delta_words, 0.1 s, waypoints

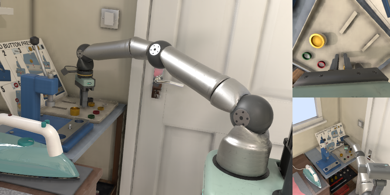R -234 418 1254, 0 100 0, -53 0 85, 15. Base. Camera 445, 3 28 96, 99 -11 0

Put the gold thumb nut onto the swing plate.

R right 1 up 10 away 1 cw 5 open 17 B500500500
